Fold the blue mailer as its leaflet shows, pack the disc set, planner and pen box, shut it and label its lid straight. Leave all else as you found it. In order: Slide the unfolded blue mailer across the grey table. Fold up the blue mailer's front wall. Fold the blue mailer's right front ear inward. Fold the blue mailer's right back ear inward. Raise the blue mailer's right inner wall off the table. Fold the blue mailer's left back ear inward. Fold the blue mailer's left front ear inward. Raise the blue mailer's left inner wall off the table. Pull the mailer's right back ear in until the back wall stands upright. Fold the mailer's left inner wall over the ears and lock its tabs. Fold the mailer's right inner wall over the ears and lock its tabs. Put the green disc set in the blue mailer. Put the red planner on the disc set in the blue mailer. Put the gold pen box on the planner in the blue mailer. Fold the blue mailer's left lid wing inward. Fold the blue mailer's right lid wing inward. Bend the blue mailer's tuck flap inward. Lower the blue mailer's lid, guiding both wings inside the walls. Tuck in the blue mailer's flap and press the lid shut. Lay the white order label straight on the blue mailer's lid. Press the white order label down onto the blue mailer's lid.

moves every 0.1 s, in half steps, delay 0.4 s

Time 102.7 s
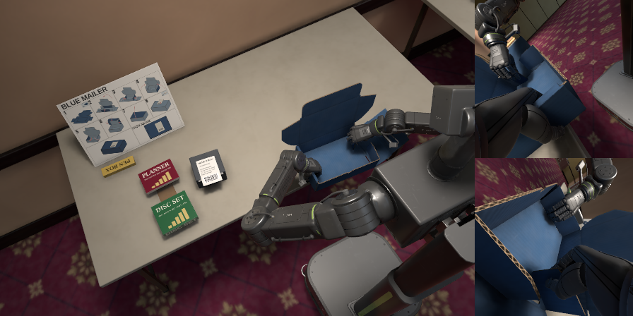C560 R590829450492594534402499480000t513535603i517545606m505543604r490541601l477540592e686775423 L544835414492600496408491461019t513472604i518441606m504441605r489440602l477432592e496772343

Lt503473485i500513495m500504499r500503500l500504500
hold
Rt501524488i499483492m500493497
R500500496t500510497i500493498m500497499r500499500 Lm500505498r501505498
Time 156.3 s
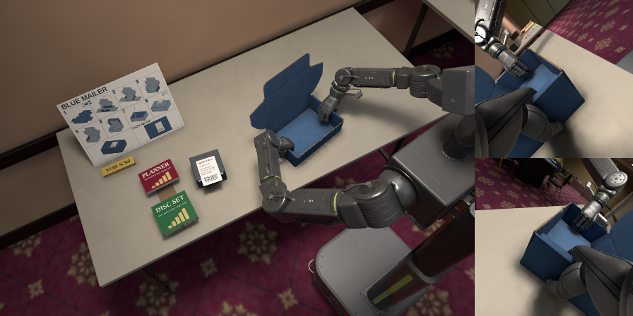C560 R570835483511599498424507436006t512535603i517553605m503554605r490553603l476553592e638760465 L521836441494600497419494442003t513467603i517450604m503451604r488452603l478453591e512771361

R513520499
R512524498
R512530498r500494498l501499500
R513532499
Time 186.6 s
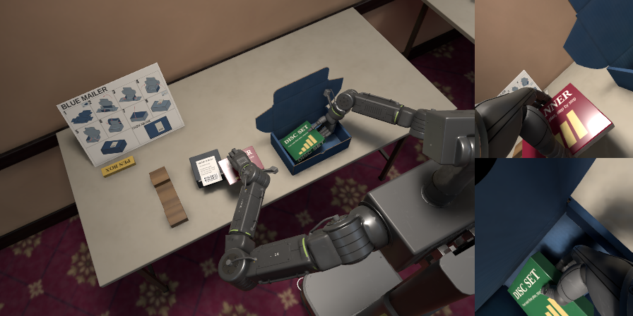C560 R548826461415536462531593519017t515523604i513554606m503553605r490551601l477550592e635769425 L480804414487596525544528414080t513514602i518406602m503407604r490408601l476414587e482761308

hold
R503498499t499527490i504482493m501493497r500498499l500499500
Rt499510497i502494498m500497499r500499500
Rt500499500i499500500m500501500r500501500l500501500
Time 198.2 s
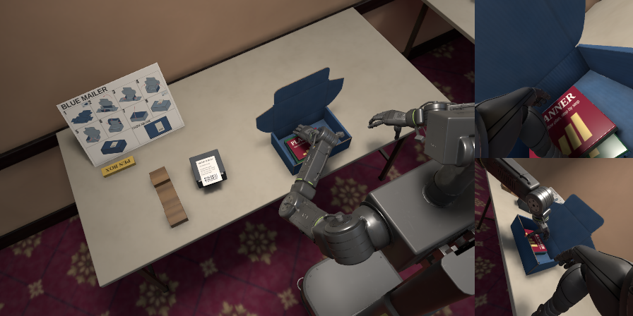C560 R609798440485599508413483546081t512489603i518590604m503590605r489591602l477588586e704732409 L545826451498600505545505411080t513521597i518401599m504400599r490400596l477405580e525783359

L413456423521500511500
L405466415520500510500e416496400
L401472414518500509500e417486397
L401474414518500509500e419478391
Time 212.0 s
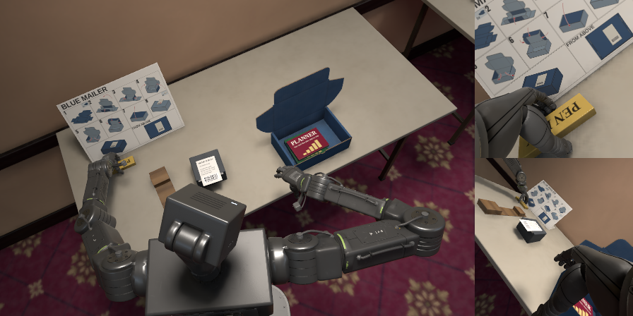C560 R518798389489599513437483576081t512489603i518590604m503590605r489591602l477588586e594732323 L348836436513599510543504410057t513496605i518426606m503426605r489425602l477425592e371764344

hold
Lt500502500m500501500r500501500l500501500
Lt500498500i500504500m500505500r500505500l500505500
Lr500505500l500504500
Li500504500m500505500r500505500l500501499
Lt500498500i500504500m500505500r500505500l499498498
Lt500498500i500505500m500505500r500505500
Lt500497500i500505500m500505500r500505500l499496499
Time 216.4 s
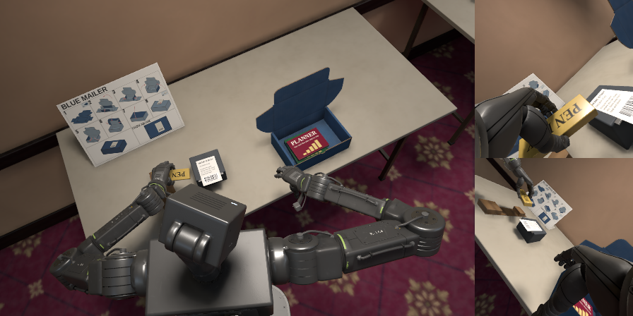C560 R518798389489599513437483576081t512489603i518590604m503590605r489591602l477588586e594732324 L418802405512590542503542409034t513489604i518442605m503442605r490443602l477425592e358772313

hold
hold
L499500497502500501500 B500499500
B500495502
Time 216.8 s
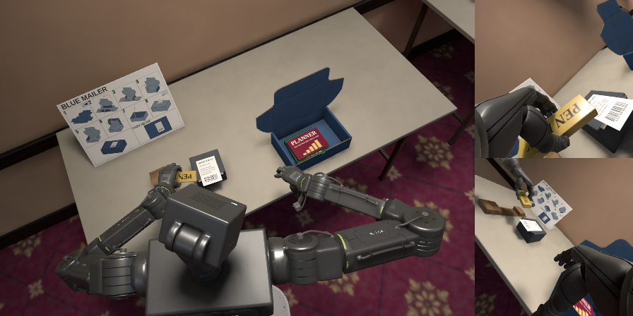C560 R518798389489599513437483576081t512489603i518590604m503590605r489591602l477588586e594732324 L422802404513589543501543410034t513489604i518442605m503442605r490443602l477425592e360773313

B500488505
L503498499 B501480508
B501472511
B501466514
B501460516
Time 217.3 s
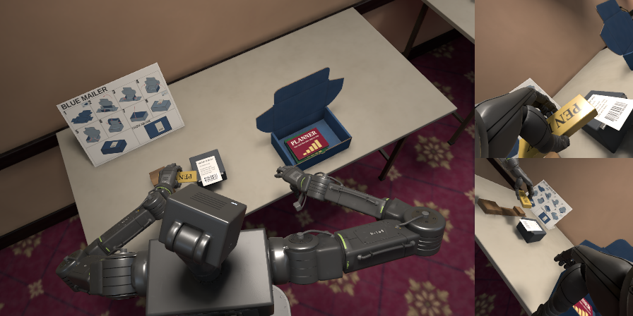C560 R519797389490599513437483575081t512489603i518590604m503590605r489591602l477588586e596732325 L422802403513589544502544410034t513489604i518442605m503442605r490443602l477425592e362773312

B501454518
B502448521
B502444523
B502440524
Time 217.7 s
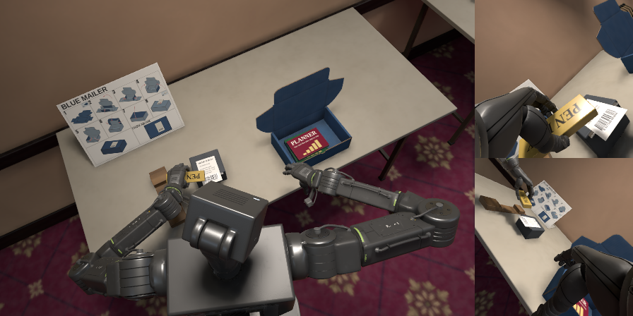C560 R528798392489599513434483573081t512489603i518590604m503590605r489591602l477588586e605732329 L431802403511589544504544410034t513489604i518442605m503442605r490443602l477425592e370773310

B502436525
B503433527
Lt499481497i499510498m501505498r500504498 B503431528
B503431528
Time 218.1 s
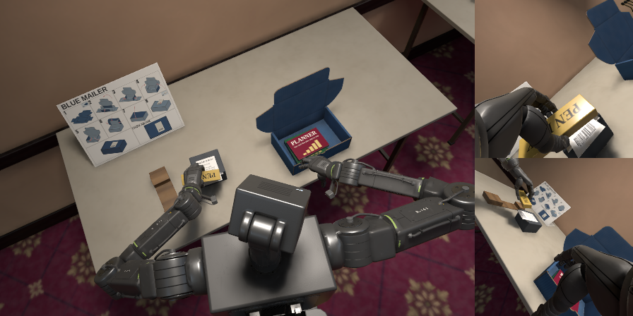C560 R543797398488599512430483569081t512489603i518590604m503590605r489591602l477588586e623732340 L445802403508589545510544411034t513489604i518442605m503442605r490443602l477425592e390773307

B503430528
B503431528
Lt500480497r500502499 B503432528
B503434527
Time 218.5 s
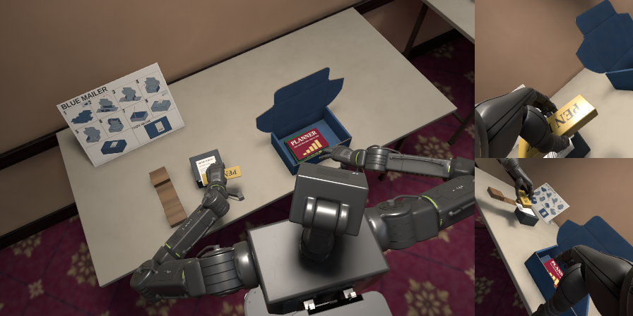C560 R562798408487599511424483563081t512489603i518590604m503590605r489591602l477588586e646732356 L465802405504589545517544412034t513489604i518442605m504442605r490443602l477425592e417773304

B503436525
B502440524
B502445522
B502450520
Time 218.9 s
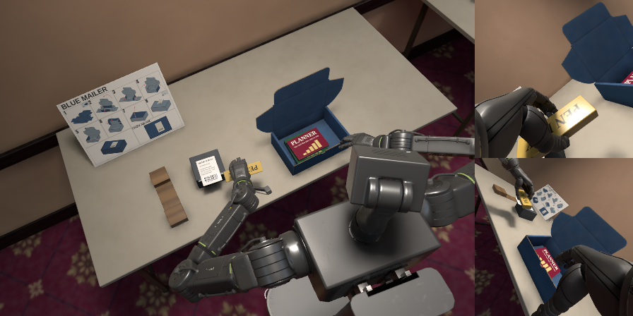C560 R581798419486599510419483557081t512489603i518590604m503590605r489591602l477588586e669732374 L484802408501589545525544414034t512489604i517442606m504442605r489443601l477425592e445773304

B502455518
B501461516
B501467513
B500474510
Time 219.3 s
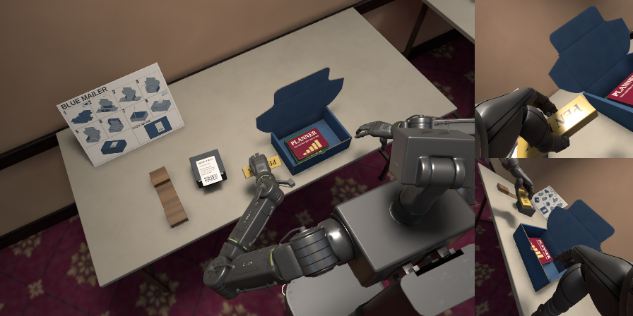C560 R597798430485599509416483551081t512489603i518590604m503590605r489591602l477588586e687732392 L500802413497589545530544415034t512489604i517442606m504442605r489442601l477425592e469773306

B500481508
B500489505
hold
hold
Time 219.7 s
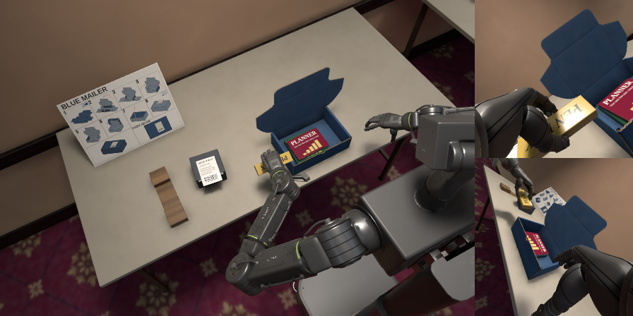C560 R606798438485599508413483547081t512489603i518590604m503590605r489591602l477588586e699732404 L510802416495589545534544417034t512489604i517442606m504442605r489442601l477425592e485773308

hold
hold
hold
hold
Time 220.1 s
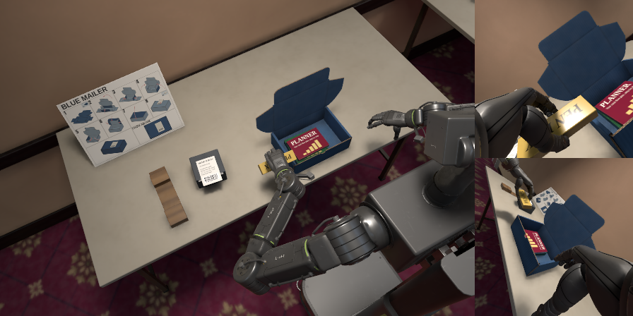C560 R608798440485599508413483546081t512489603i518590604m503590605r489591602l477588586e703732409 L513802416495589545535544417034t512489604i517442606m504442605r489442601l477425592e490773308

hold
hold
hold
hold
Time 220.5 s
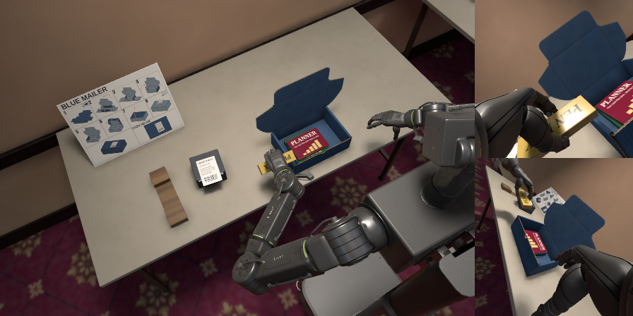C560 R607798439485599508413483546081t512489603i518590604m503590605r489591602l477588586e703732408 L512802416495589545535544417034t512489604i517442606m504442605r489442601l477425592e490773308

hold
hold
hold
hold
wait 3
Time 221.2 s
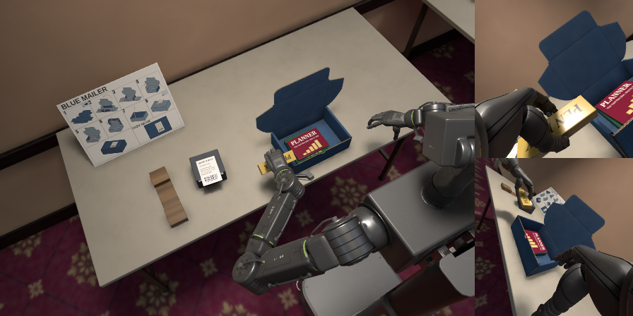C560 R607798439485599508413483546081t512489603i518590604m503590605r489591602l477588586e703732408 L512802416495589545535544417034t512489604i517442606m504442605r489442601l477425592e490773308

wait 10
L508502508498500499500
L519504521496500498500t501480497i500510497m499505499r500501500
L539510542491500496500
L557514562487500495500
L572516577484500491500
L581516587482500491500
L584518591482500491500e560524622
L584518591482500491500
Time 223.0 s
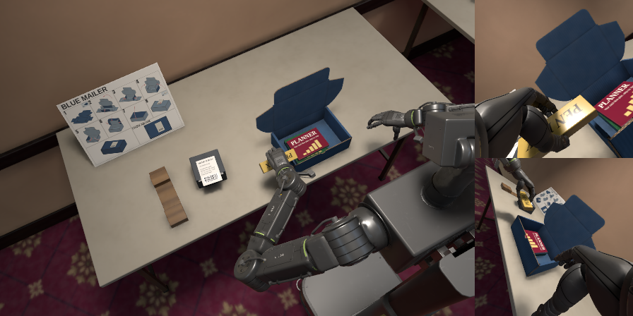C560 R607797439485599508413483546081t512489603i518590604m503590605r489591602l477588586e703732408 L515803419496590543536542417034t513489605i518442606m503442605r489442602l477425592e491776312

L584518591482502491500
L583522588480502490500
L573534580479502489500
L560548566475500487500
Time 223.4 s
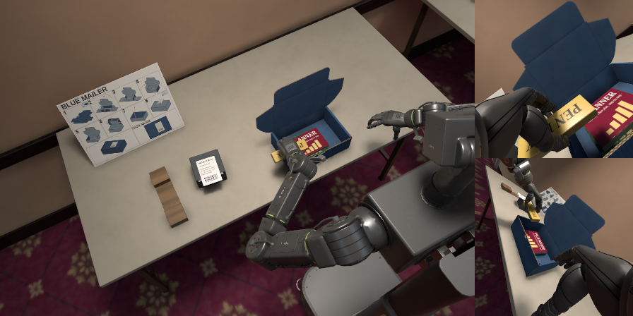C560 R607798440485599508413483546081t512489603i518590604m503590605r489591602l477588586e703732408 L526807432500594535538532413034t513489605i518442605m503442605r489442602l477425592e500782329

L536564543475500487500
L517572522475500487500
L503564508482500491500
L500548500
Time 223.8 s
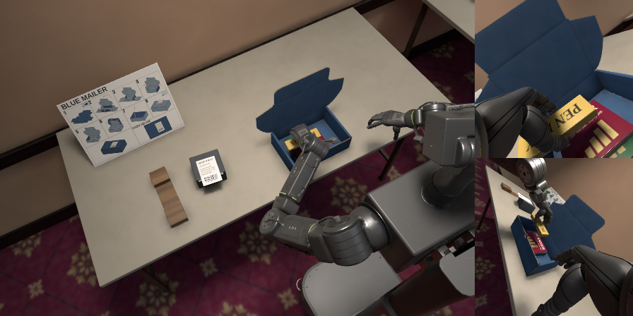C560 R608798440485599508413483546081t512489603i518590604m503590605r489591602l477588586e703732408 L539811446505597524539520410034t513489605i518442605m503442605r489442602l477425592e511782347

L499532497
L500520496
hold
L499504497
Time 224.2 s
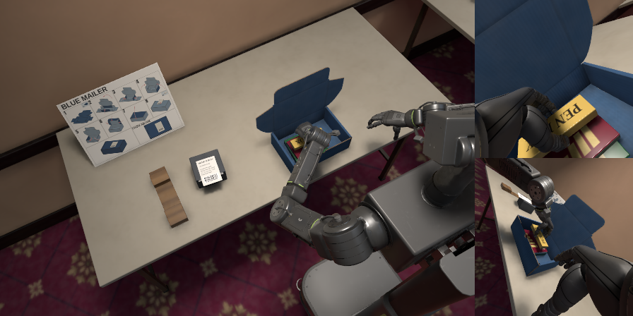C560 R608798440485599508413483546081t512489603i518590604m503590605r489591602l477588586e703732408 L544821452512599511539505408034t513488605i518442605m503442605r489442602l477425592e518782355

hold
hold
hold
hold
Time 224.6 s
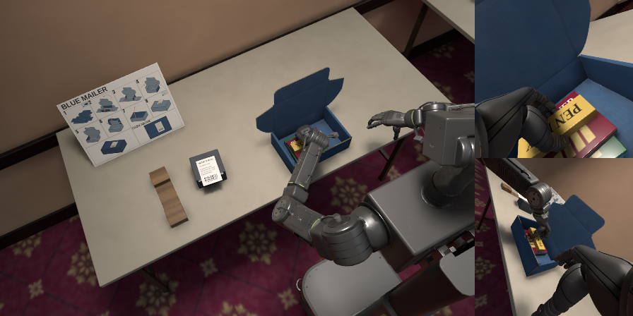C560 R608798439485599508413483546081t512489603i518590604m503590605r489591602l477588586e703732408 L545826452513599509539503408034t513488605i518442605m503442605r489442602l477425592e519782355

Lt500481497i500511497m501506498r500503499
hold
L497498497
Le492496503
hold
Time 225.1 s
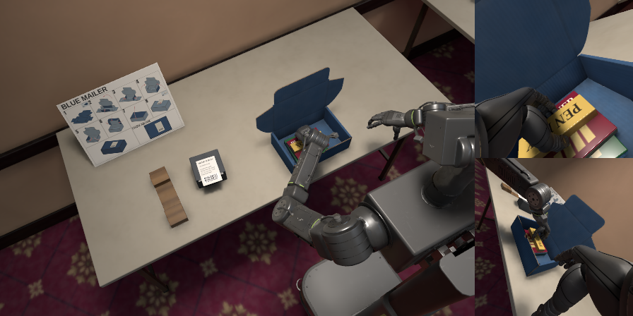C560 R608798439485599508413483546081t512489603i518590604m503590605r489591602l477588586e703732408 L544826452513599509539504408034t513489605i518442605m503442605r489442602l477425592e519782355

hold
hold
hold
hold
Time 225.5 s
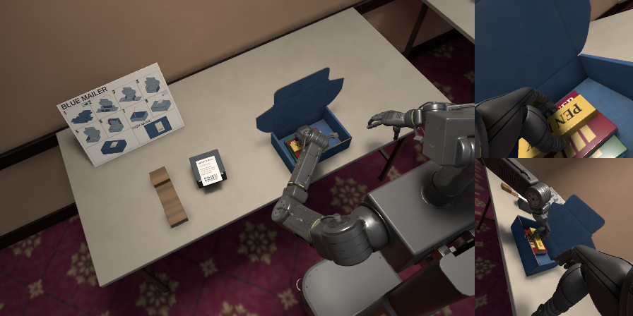C560 R608798439485599508413483546081t512489603i518590604m503590605r489591602l477588586e703732408 L544826452513599509539504408034t513489605i518442605m504442605r489442602l477425592e519782355

Lt500486498i500507498m500504498r500501500
Lt500496500i500502500m500501500
Lt500501500i500499500m500499500r500499500l500499500
Lt500501500i500499500m500499500r500499500l500498499
Lt500501500i500498500m500498500r500498500l500498499
Lt500502500i500498500m500497500r500497500l500497499
Lt500505500i500492500m500492500r500491500l500493497
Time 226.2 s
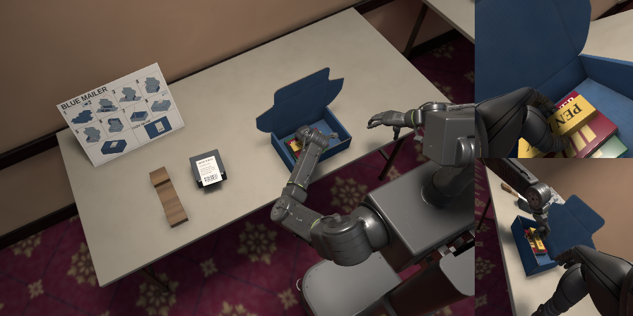C560 R608798440485599508413483546081t512489603i518590604m503590605r489591602l477588586e703732408 L544826452513599509539504408035t513489605i518442605m503442605r489442602l477425592e518782355

Li500490500m500490500r500490500
Lt500501500r500492500
Lt500498500l499498499
L499496497t500497500l499499500
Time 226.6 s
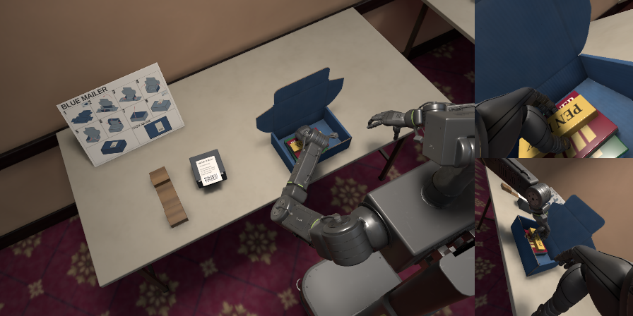C560 R608798439485599508413483546081t512489603i518590604m503590605r489591602l477588586e703732408 L544826452513599509539504408039t513492605i518439606m503439605r489440602l477425592e518782355

L499488497l499500500
L499474497502500501500l500501500
L500446496509500504500l500502501
L496424490518502509500t500504500i499496500m500496500r500495500l500499500
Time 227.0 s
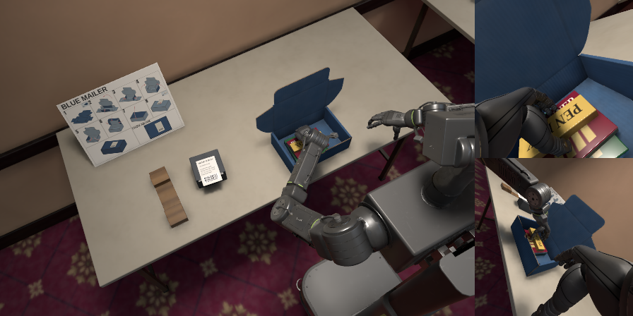C560 R608798439485599508413483546081t512489603i518590604m503590605r489591602l477588586e703732408 L544826452513599509539504408051t513494605i518430606m503430605r489430602l477422591e518782355

L479416467524508514500t500509500i499490500m500490500r500490500l500494498
L457422441525514517500t500514500i500485500m500485500r500487500l500492496
L437438418523522518500t500515498i500487499m500485499r501488500l500489494e408490408
L424454402519526517500i500492498l500492496e397478393
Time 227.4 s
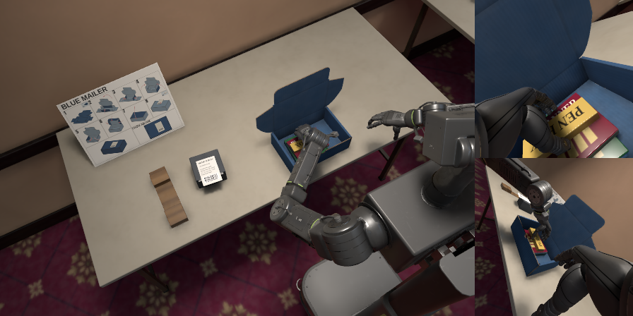C560 R608798440485599508413483546081t512489603i518590604m503590605r489591602l477588586e703732408 L544823452512599510539505408050t513493605i518430606m503430605r489429602l477423591e518782355

L418466395515530517500m500495500r500494500l499495497
L415470391513530516500i500498499
L416472394511530515500
L422474401512528513500
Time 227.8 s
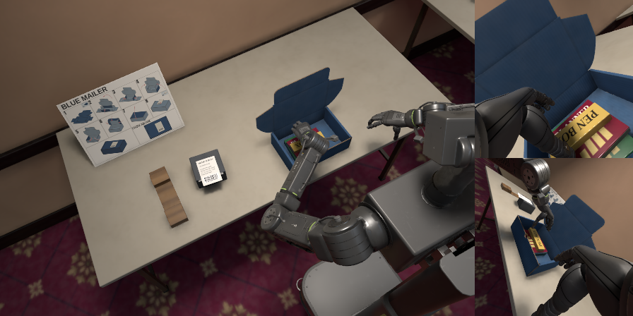C560 R608798440485599508413483546081t512489603i518590604m503590605r489591602l477588586e703732408 L539810445505597523533520408079t513506604i518414605m503415605r489416602l477416588e509782347

L438480418508524512500l500501501
L455486440505516509500
L473492465502510505500l501500500
L488496482
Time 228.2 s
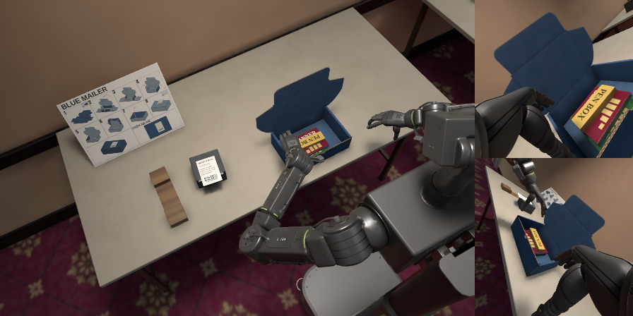C560 R607798439485599508413483546081t512489603i518590604m503590605r489591602l477588586e703732408 L526805429500595530516530406080t512511603i517414605m503410605r489410602l476411585e493776328

hold
hold
hold
hold
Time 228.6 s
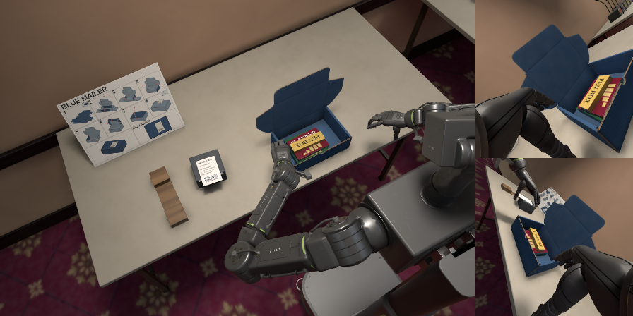C560 R607797439485599508413483546081t512489603i518590604m503590605r489591602l477588586e703732408 L517803419498594534504534406080t512511603i517414605m503410605r489410602l476412586e485767315

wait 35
R498502499 L497496501501504503500
R493504501 L494494504504510506500
R487510505 L490488513506518511500
R482514508 L488484519508526518500
R478520511 L484480524508534523500
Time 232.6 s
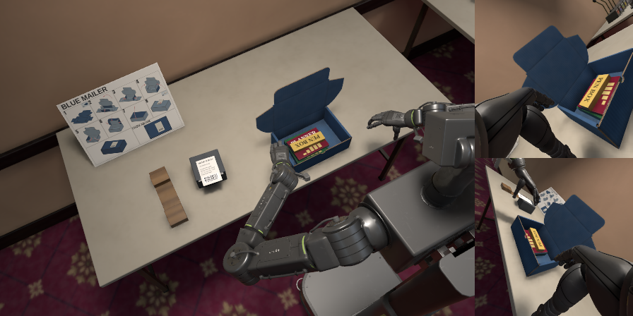C560 R607798439485599508413483546081t512489603i518590604m503590605r489591602l477588586e703732408 L517802418498594534503534406080t512511603i517414605m503410605r489410602l477412586e484767314

R476522512 L482478527509538525500
R476522512 L482476527511540526500
R476522512 L482476529511540526500
R475522513 L480476528511540526500
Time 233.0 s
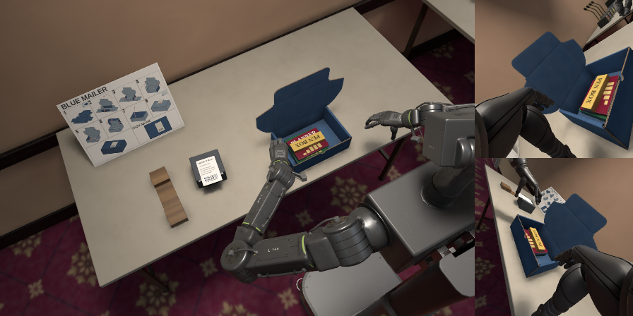C560 R605799441485599508413483546081t512489603i518590604m503590605r489591602l477588586e701734410 L515801421496593537491537407080t512511603i517414605m503410605r489410602l477412586e483765315

R475522513 L480474528511540526500
R475524513 L480476528511540526500e475432535
R475524513 L480476528511538526500e476422542
R475524513 L482476527511540526500
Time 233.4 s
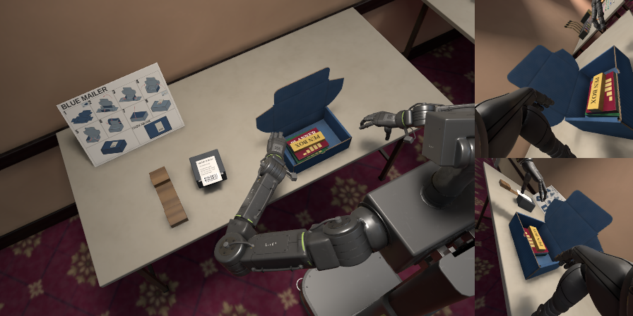C560 R602803443485599508413483546081t512489603i518590604m503590605r489591602l477588586e698739412 L512797426491590543466538414080t512511603i517414605m503410605r489410602l477412586e479758318

R475522513 L486476529512540524500
R478520511 L487478527512538524500
R480520511 L480478527511532522500
R483520510 L471476523510528523500
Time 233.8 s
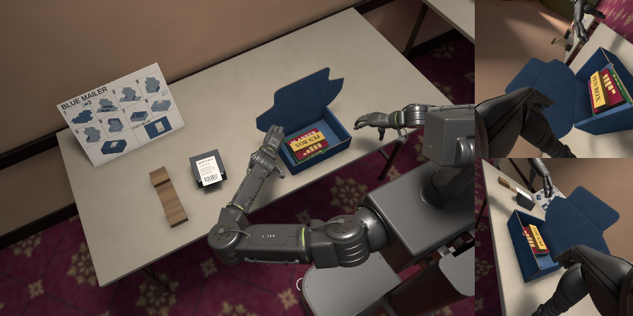C560 R597807445485599508413483546081t512489603i518590604m503590605r489591602l477588586e694743415 L509794431489586551443536426080t512511603i517414605m503410605r489410602l477412586e475748323

R483524510 L463474522510528528500e534364585
R485528509 L465474522509534530500e538406572
R489530506 L473476523508538529500e536436560
R493530506 L477480525508540527500e531462552
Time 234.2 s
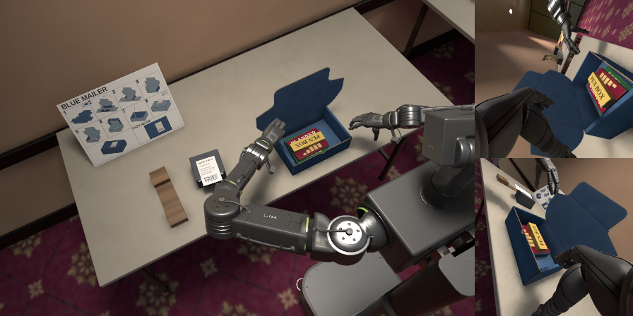C560 R594811448485599508413483546081t512489603i518590604m503590605r489591602l477588586e691747417 L508791436491581558425533443080t512511603i517414605m503410605r489410602l477412586e473728335

R497524503 L480482528508540527500e527480546
R499520502 L483484532508540527500e524494542
R500514500 L483486532508540527500e524502542
R501512498 L484488533510540528500e524508542
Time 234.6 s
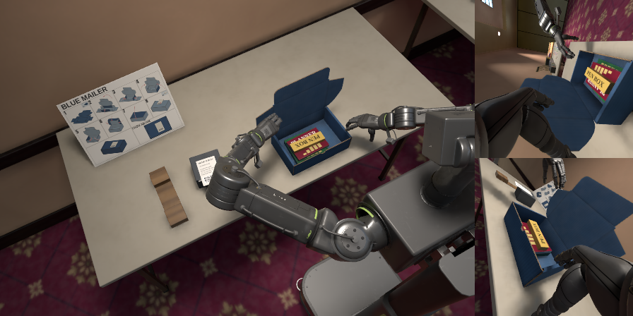C560 R591815449485599508413483546081t512489603i518590604m503590605r489591602l477588586e687750418 L503786440490575565412523460080t512511603i517414605m503410605r489410602l477412586e478710347

R499512497 L484490534510538528500e524514542
R499512497 L486490535510538528500e524520542
R501514498500500500500 L485492537511538526500e524526540
R501516498m500499501 L486494533510534523500e520532536
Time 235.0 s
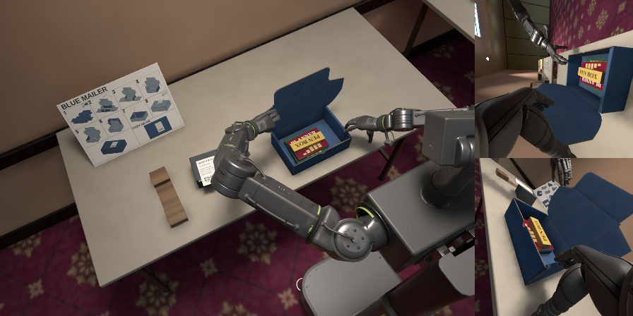C560 R591819450485599508413483546081t512489603i518590604m503590605r489591602l477588586e686753418 L500784447495570571402509484080t512511603i517414605m503410605r489410602l477412586e483708355

L489496528508526518500e515528526
R498514499 L492498518504516512500
Rm500497502
L496500505501504503500
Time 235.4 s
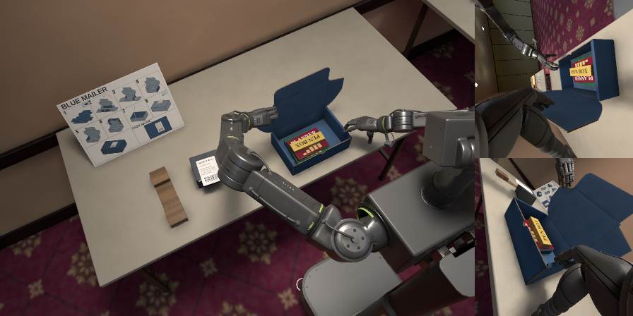C560 R591819450484598509413481546081t512489603i518590604m503591604r489591602l477588586e686753418 L498782452500566575400497503080t512511603i517414605m503410605r489410602l477412586e485710360

hold
Rm500497503
L500500500
Rm500497503
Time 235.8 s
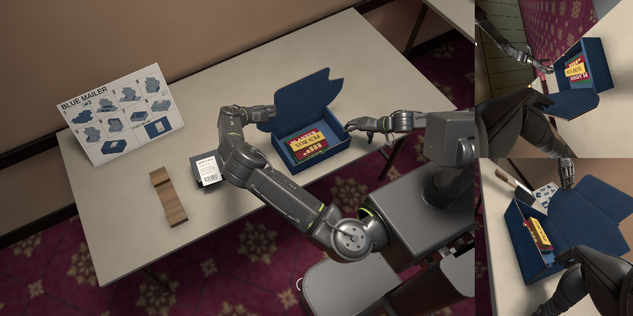C560 R591819450482598510413480546081t512489603i518590604m503591604r489591602l477588586e686754417 L497782455503564576401490512080t512511603i517414605m503410605r489410602l477412586e487713363

L501500503
L500502511
L505510519
Rm500497502 L516520528
L528530531500498500500
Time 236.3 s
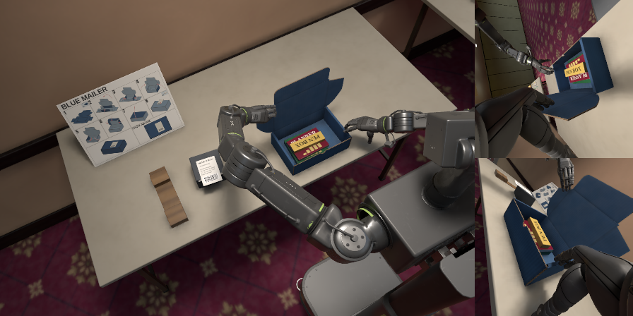C560 R591819450482598510413479546081t512489603i518590604m504591605r489591602l477588586e686754417 L497782455503564577401489513080t512511603i517414605m503410605r489410602l477412586e488714364

L537538530500496500500
L537534522500488500500
L527524509500478500500
L515512495500468500500
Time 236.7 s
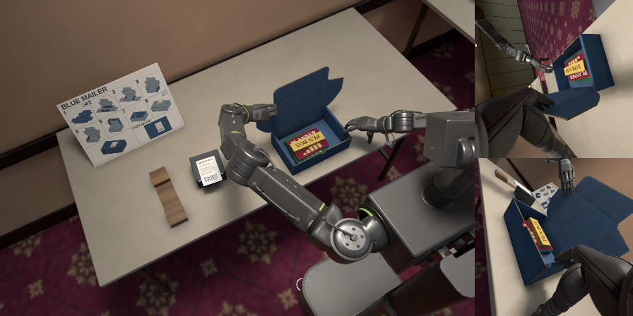C560 R591819450482598510413479546081t512489603i518590604m504590605r489591602l477588586e686754417 L498783458503564577401489513080t512511603i517414605m503410605r489410602l477412586e489716366

Rm499497502 L508504486500462500500
L507502483500460500500
L509500482500458500500t501499501
L513500479500458500500r500501500
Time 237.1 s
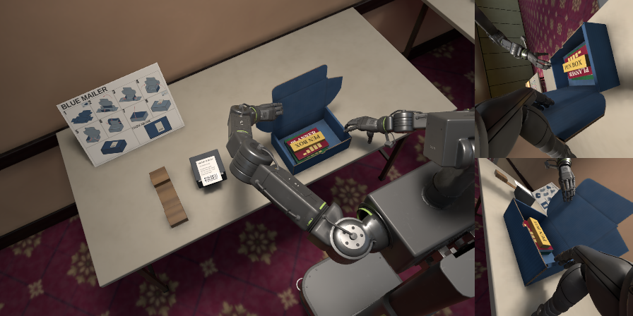C560 R591819450482598510413479546081t512489603i518590604m504590605r489591602l477588586e686754417 L504788461496564576401489503080t512512603i517414605m503410605r489410602l477412586e491718368

Rm500496502 L515500478500460500500t503498501
L520502478500460500500r499503501
L524502478500462500500t505497502
L531504478500462500500
